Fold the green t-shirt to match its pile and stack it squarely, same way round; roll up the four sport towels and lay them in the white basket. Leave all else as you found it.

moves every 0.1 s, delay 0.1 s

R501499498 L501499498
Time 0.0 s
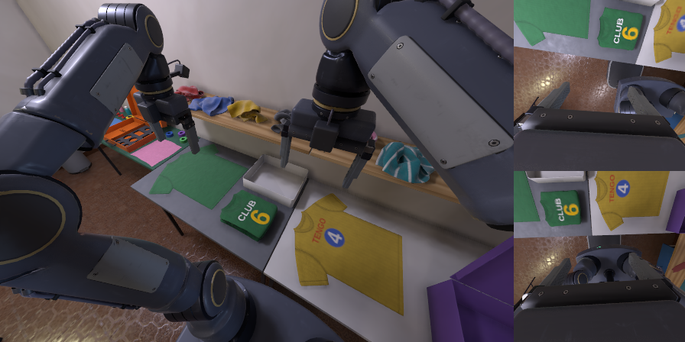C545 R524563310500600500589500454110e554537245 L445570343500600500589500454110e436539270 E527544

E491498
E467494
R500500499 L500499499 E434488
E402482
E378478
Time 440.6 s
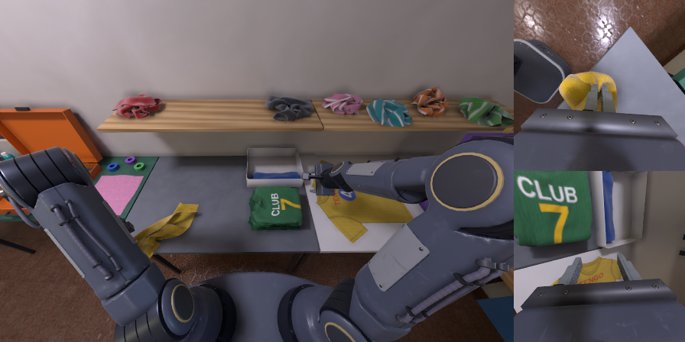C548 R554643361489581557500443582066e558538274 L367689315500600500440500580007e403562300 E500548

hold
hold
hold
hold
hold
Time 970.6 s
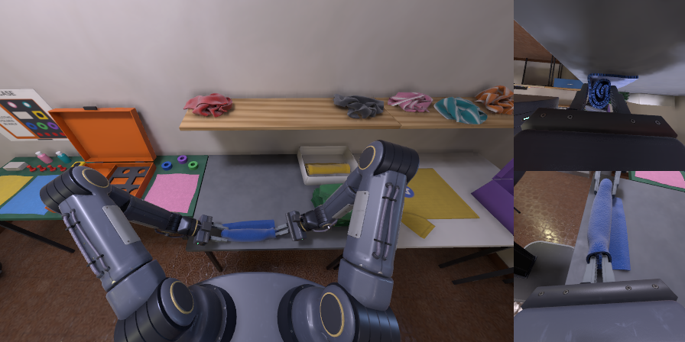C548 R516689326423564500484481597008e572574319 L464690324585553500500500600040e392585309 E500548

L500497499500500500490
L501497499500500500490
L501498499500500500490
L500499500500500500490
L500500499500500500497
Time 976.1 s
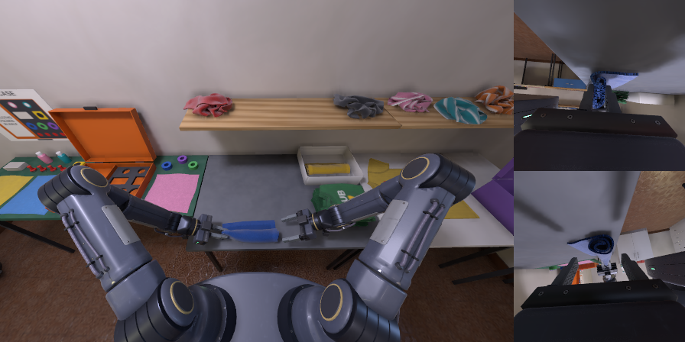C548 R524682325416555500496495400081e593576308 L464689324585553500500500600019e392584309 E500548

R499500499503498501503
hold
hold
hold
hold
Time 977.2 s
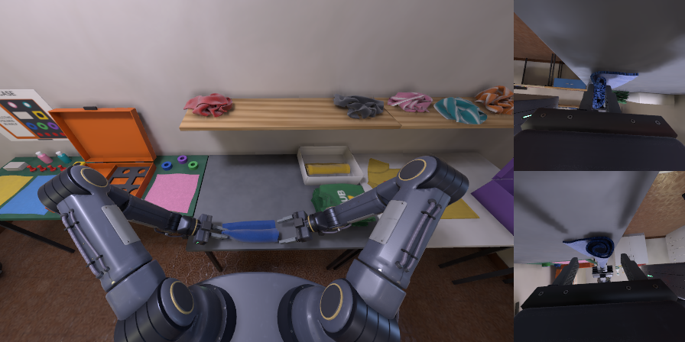C548 R518685324416555500500500400074e594581311 L464689324585553500500500600019e392584309 E500548

R488513497
R491511498
R493508499
R497505499
hold
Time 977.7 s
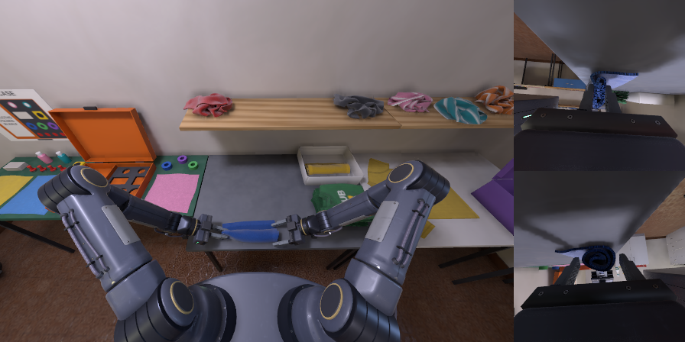C548 R514691324416555500500500400074e594588314 L464689324585553500500500600019e392584309 E500548

hold
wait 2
R500499500500500500488
R500499500500500500475
R500498500
R500498501500500500464
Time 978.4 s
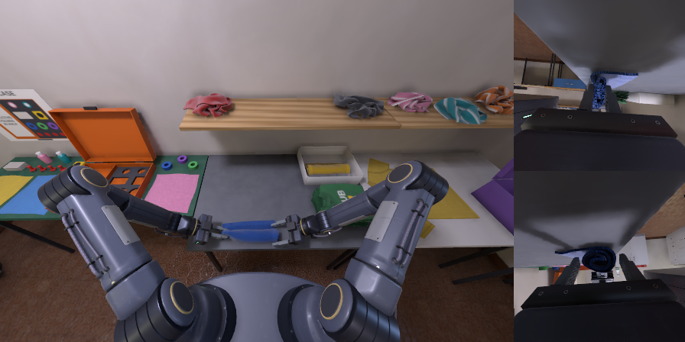C548 R514691324416555500500500400074e594587314 L464689324585553500500500600019e392584309 E500548

R500498501
R500497500500500500464
R500497500
R500497500500500500490
R500498501500500500490
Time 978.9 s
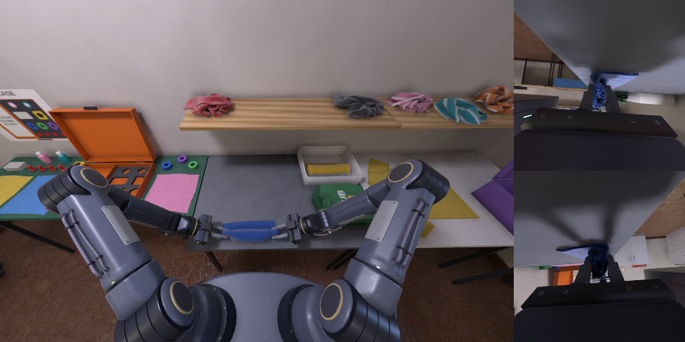C548 R514690325416555500500500400025e593586314 L464689324585553500500500600019e392584309 E500548

R500498500
hold
hold
R500500500500500500497
hold
R500499499
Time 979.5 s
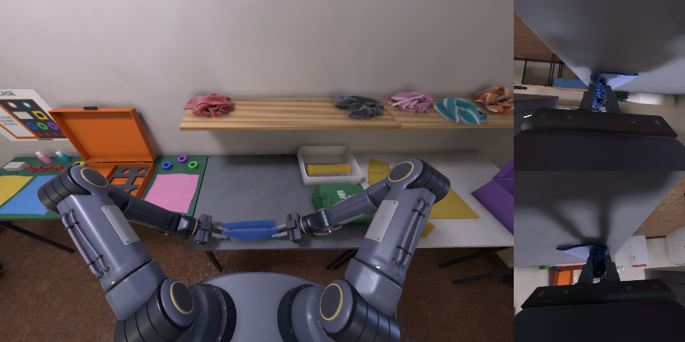C548 R514689325416555500500500400019e593585314 L464689324585553500500500600019e392584309 E500548

hold
hold
hold
R500500500497502500500 L500499500497498500500
R500499501493504500500 L500499500493495500500
R500499502489507500500 L500499501489493501500
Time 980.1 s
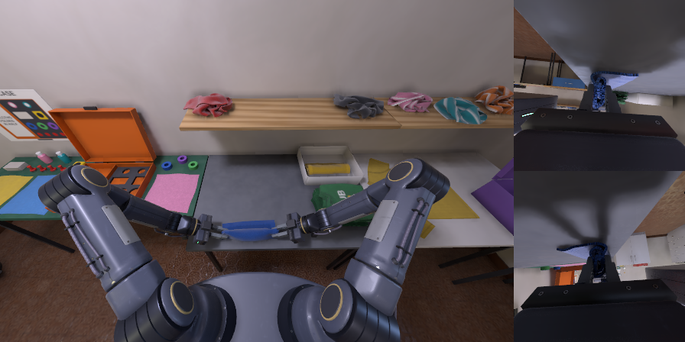C548 R514689325416555500498496400019e593585314 L464689324585553501497503600019e392584309 E500548

R500499502487509500500 L500499502487491500500
R500499502485510500500 L501499503485490500500
R500499502485509500500 L500499502485490500500
R500499503485509500500 L500499502485490500500
R500499503485509499500 L500499503485490500500
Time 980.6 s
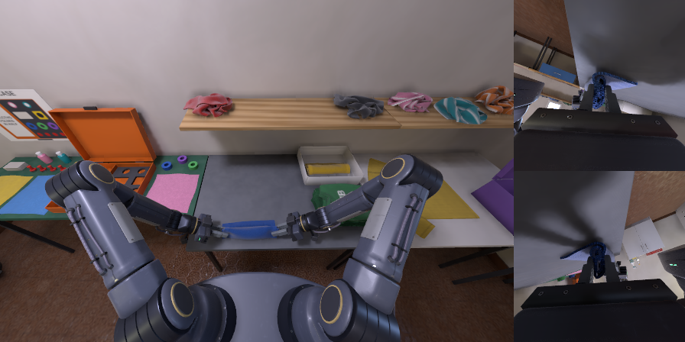C548 R514689327416554499482471406018e589584316 L464689326584554501480529594019e396582311 E500548

R500499503485510499500 L500499503485490501500
R500499502486510500500 L500498503485490501500
R500499502485510500500 L500498502485490500500
R500499503485509500500 L500499502485490500500
R499498503485509500500 L500499502485490500500
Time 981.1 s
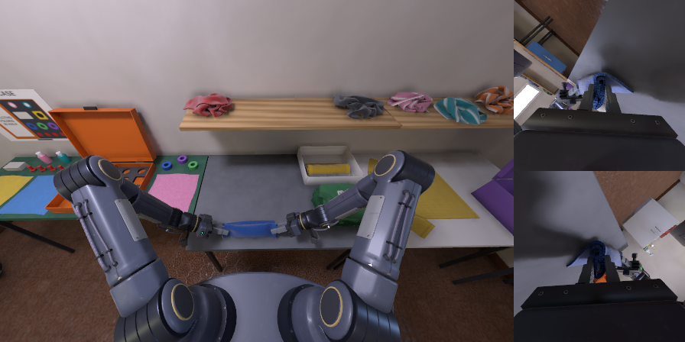C548 R514688329416554499465444425018e583582318 L464688328584555501463555574019e401580314 E500548

R500499503485510499500 L500498503485490500500
R500499503485511499500 L500498503485489500500
R500498503485511499500 L500499503484489500500
R500498502485510499500 L500499503485490500500
R500498503485510499500 L500499503485490500500
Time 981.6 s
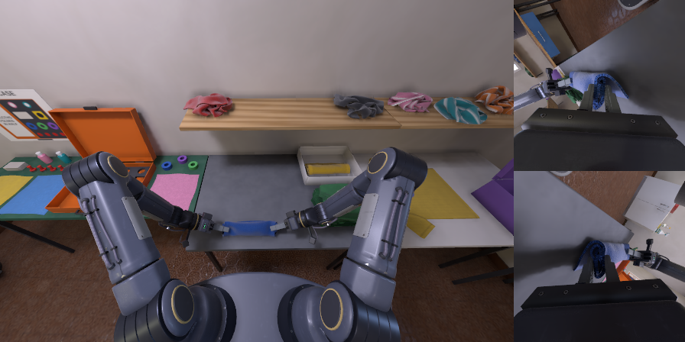C548 R513688331417555499452427452018e579580319 L464688330583555502451573547019e405579315 E500548

R500499503485510499500 L500498503485490500500
R500499503485510499500 L500498503485490500500
R499499503485510500500 L500499503485490501500
R500499503485510500500 L500500503485490501500
R500499503485510499500 L501499503485489500500
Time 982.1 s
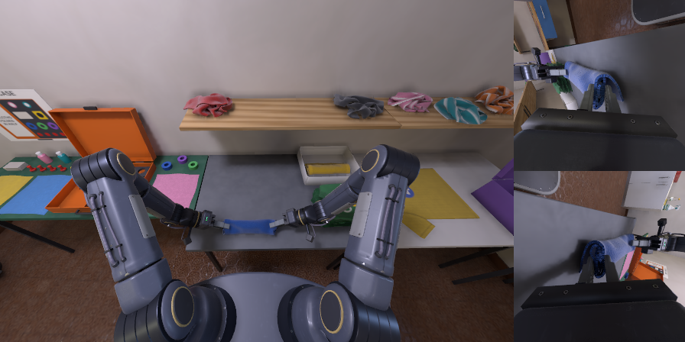C548 R513688333417555499445418484018e575579321 L464688332583556501444582514019e409578317 E500548

R500499503485510499500 L500499503485489500500
R500499503485511499500 L500499503485490500500
R500499503485511499500 L500499503485490500500
R500500503485510499500 L500500503485489501500
R500500503485510499500 L500500503485489501500
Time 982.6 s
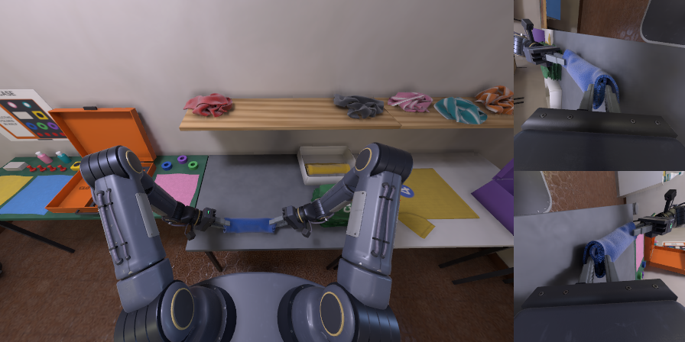C548 R513687335417556499444418515018e572578321 L464687334582557502444581483019e412577319 E500548

R500500503486510498500 L500499503485490500500
R500499503486511498500 L500499503485490500500
R500499503485511499500 L500500504485489501500
R500500503485511499500 L500500504485489501500
R500500503485510498500 L500500503486489501500
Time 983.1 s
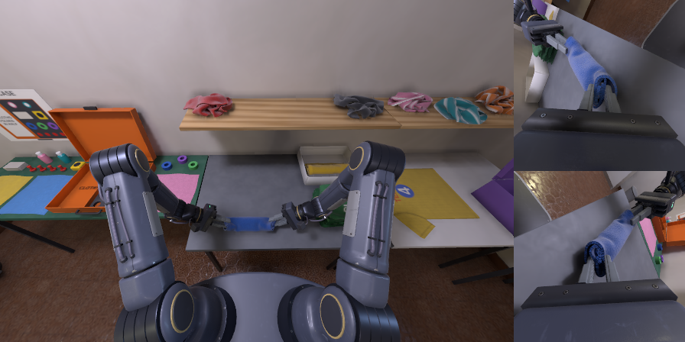C548 R512688337418558499450430550018e567577322 L464688336581558501451570448019e417577320 E500548

R500500503485511498500 L500500503486489501500
R500500504486511498500 L500500503485489501500
R500500504486511498500 L500500504486490501500
R500500503489509499500 L500500503489492501500
R500500501492506499500 L500499501491493501500
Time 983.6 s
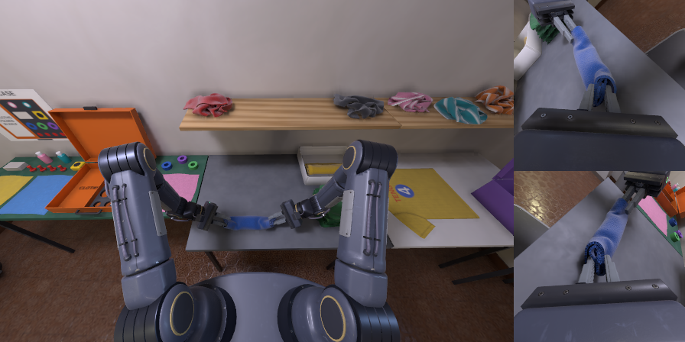C548 R512688339420560499459447574018e563576323 L464688338580560501461554425019e420576321 E500548

R500499500 L500499500
R500499499499501500500
hold
hold
L494500499500500500514
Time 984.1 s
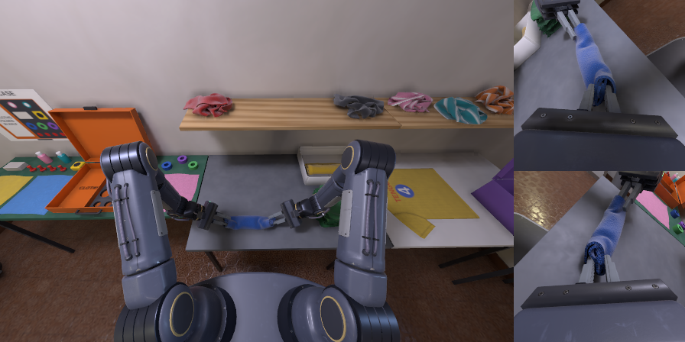C548 R512688339420560499462451578018e563576323 L464688339580560502464549421019e422576322 E500548

L488500498
L484499498
L484497499500500500515
L484496499
L486494499500500500503
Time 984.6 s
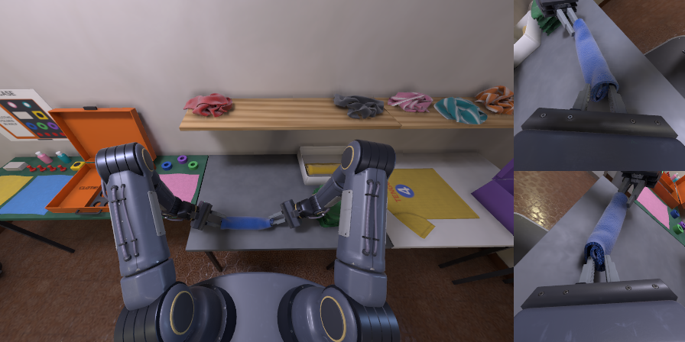C548 R512688339420560499462451578018e563576323 L458688338580560501464549421034e419576321 E500548

L487493499
L487491499500500500505
L489489499
L491488499
L495493499
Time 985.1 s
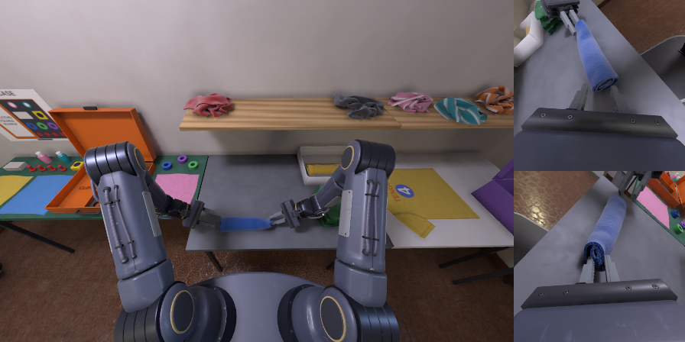C548 R512688339420560499462451578018e563576323 L451683338580560501464549421042e417573318 E500548

hold
L500499499
L501499499
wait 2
L500499499508506501500
L499498499516513502503
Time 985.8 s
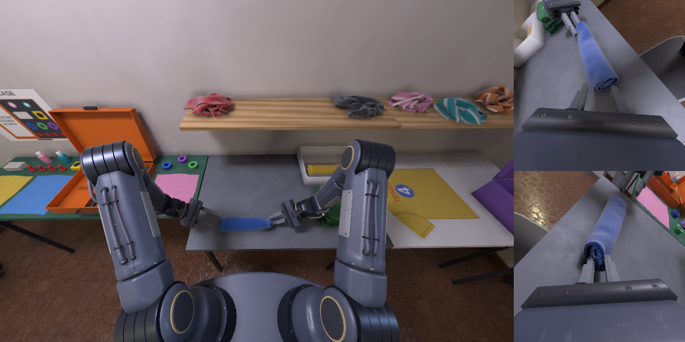C548 R512688339420560499462451578018e563576323 L450682338580560501463550422042e416572317 E500548

L498497499525519502500
L499497499532525502505
L499498499535528502500
L499497499536529503500
L499497499535528503500
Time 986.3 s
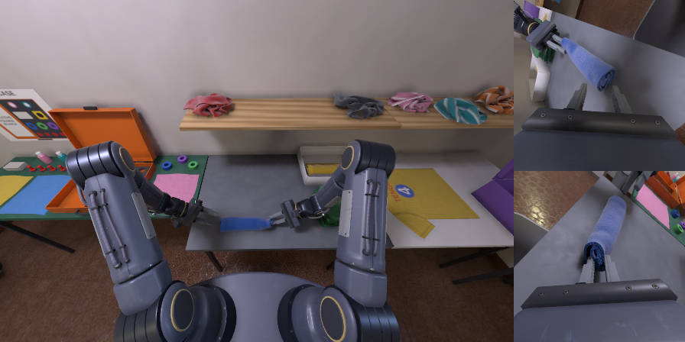C548 R512688339420560499462451578018e563576323 L449681338578562501441575471047e413570314 E500548

L500496499535528502504
L500496500536528502500
L500497500536529502503
L500497499535529502500
L501497499534529502503
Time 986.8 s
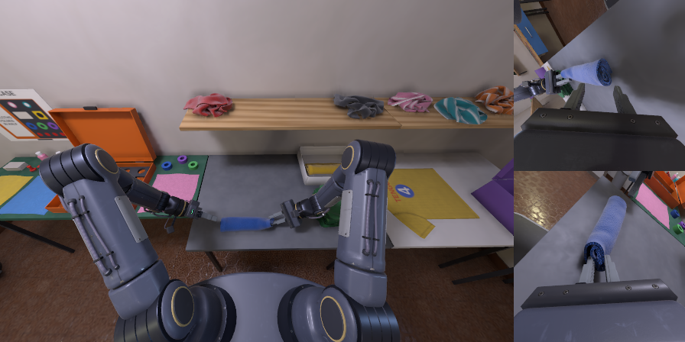C548 R512688339420560499462451578018e563576323 L449680338576565502444564553054e407568309 E500548

L502496499534530502500
L502496499534530502500
L502497499533529503500
L502497499534530503505
L502496499534530502500
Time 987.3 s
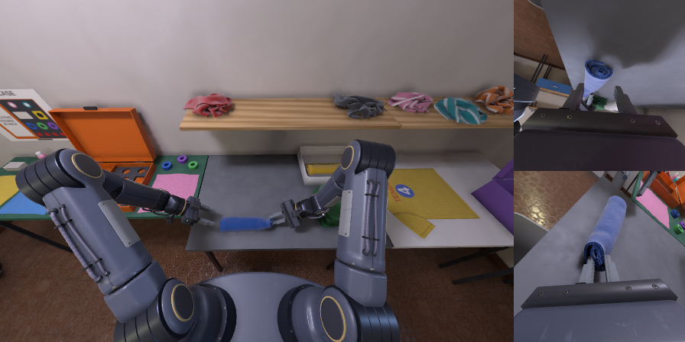C548 R512688339420560499462451578018e563576323 L450678338574567502493505600061e400568303 E500548

L502496499533531502500
L503496499532531503500
L503497499532531504503
L504497499532532504500
L504497499532532504500
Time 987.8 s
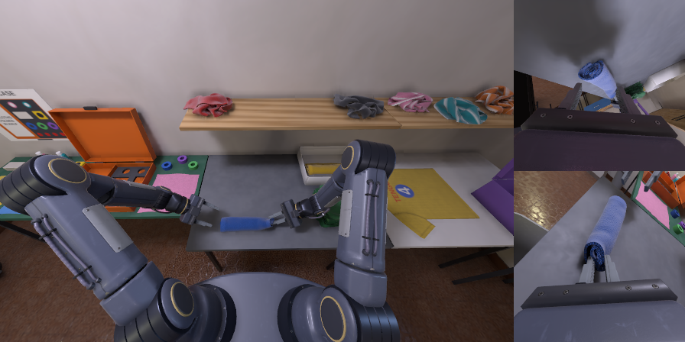C548 R512688339420560499462451578018e563576323 L451677338572570501548449572065e396568299 E500548

L505496500532532504500
L505496499531532504505
L506496499530533505500
L507497500529533506504
L508497499527535508500
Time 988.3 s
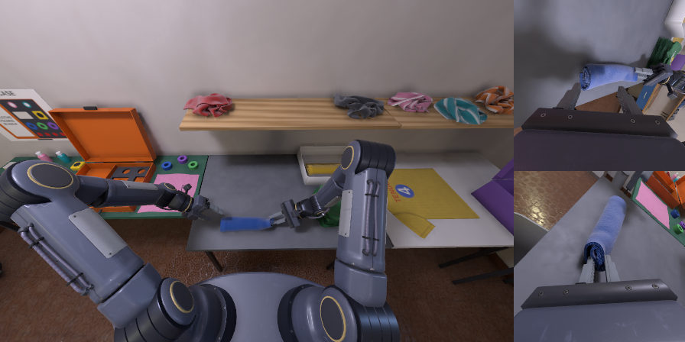C548 R512688340420560499462451578018e563576323 L454675338566575500575434494074e394568296 E500548

L509497498524536510505
L511496499524537511500
L512497499523536511504
L515497500523536511500
L518498500522536513500
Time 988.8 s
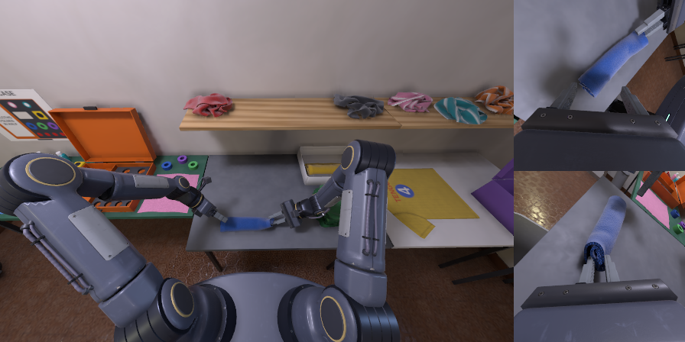C548 R512688340420560499462451578018e563576323 L458674338552586497558463427082e399564298 E500548

L521502499519533519500e535486514
L524506497516530524500e548486519
L523507497511522523500e555487518
L519506496508515519500e553489513
L511502497505508511500
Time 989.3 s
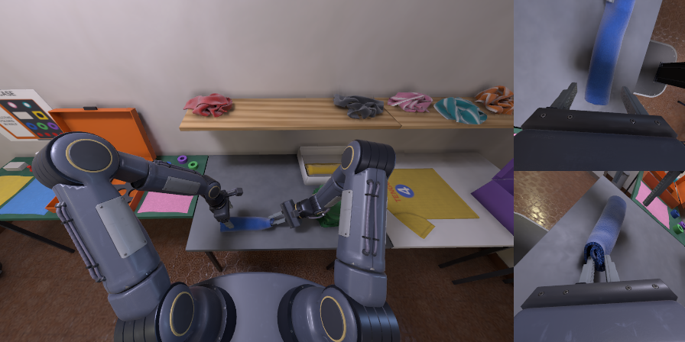C548 R512688339420560499462451578018e562576323 L471676338516599505508504400082e425556306 E500548

hold
L499500499
L500500499
L500500499
L498505498
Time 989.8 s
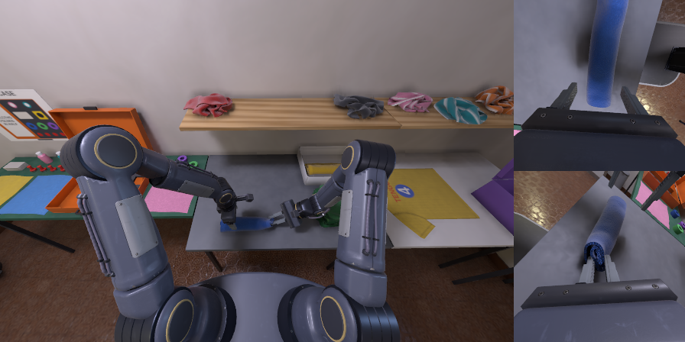C548 R512688339420560499462451578018e563576323 L472677337510599508503507400082e428555306 E500548

L496511496500500500496
L496517496
L496522497499500500495
L497525499
L499525500
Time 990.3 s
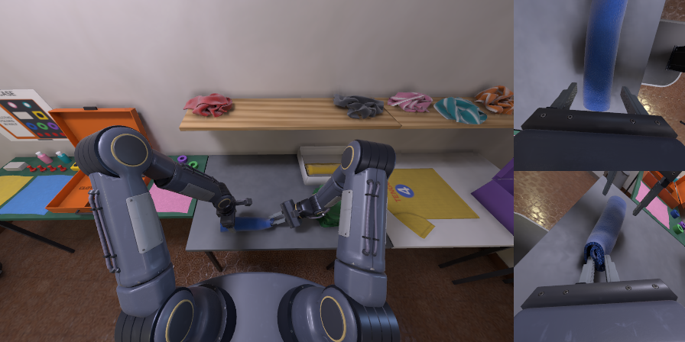C548 R512688340420560499462451578018e562576323 L471685336510599506503506400078e432560312 E500548

L500521500501500500500
L500514501
L500507500
hold
hold
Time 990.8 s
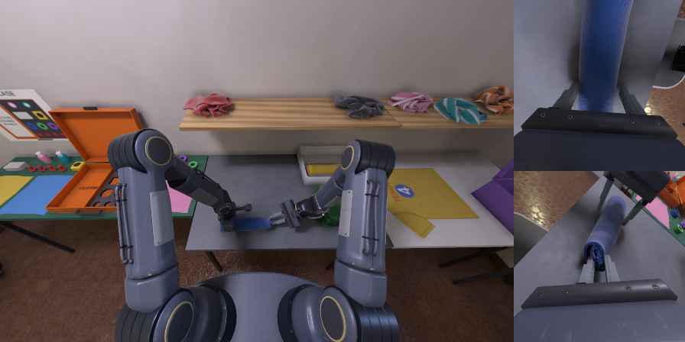C548 R512688339420560499462451578018e562576323 L470694337510599507503507400077e437564317 E500548

hold
hold
L500499500500500500486
L499498501500500500474
hold
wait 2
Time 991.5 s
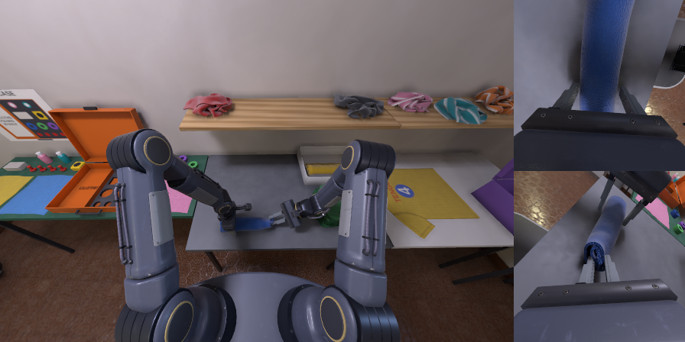C548 R512688339420560499462451578018e563576323 L470693337510599507503507400073e436564317 E500548

hold
hold
L500500499500500500490
hold
hold
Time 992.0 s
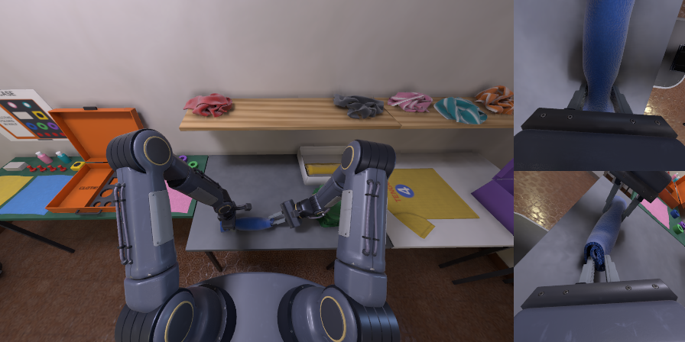C548 R512688339420560499462451578018e562576323 L470693337510599507503507400042e436564317 E500548

hold
L500500499501500500492
hold
L500500499500500500500
hold
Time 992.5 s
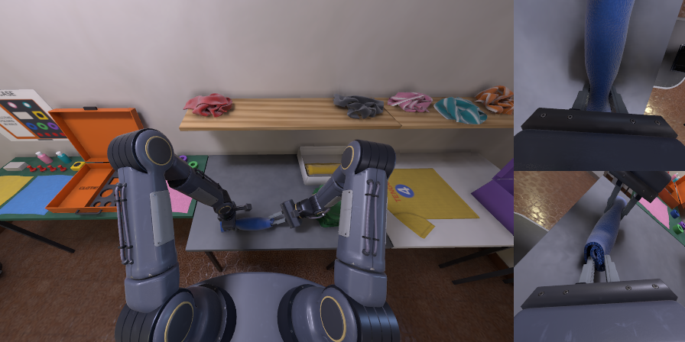C548 R512688339420560499462451578018e562576323 L470693337510599508503507400035e437564316 E500548

hold
hold
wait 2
R506500500500500500515
R512500500
R515498500
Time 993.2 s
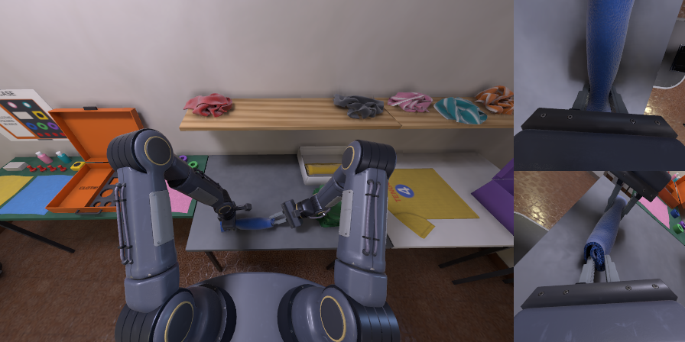C548 R514688340420560499462451578026e564576323 L470693337510599507503507400035e436564317 E500548

R516497500
R515496500
R514494500500500500503
R514493500
R513492500500500500506
